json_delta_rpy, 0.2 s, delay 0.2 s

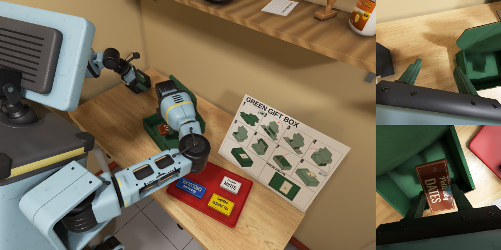R 556 -126 118, 0 0 -100, -57 -82 0, 55. L 673 118 175, 47 -35 -81, -61 -79 -1, 70. Base. Camera 4 -620 902, 56 40 -72, 58 -82 0

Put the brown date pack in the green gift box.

{"right": {"position": {"x": 14.5, "y": 24.8, "z": -19.9}, "rotation": {"roll": 0.0, "pitch": 0.5, "yaw": 5.4}, "grip": 0.33}}
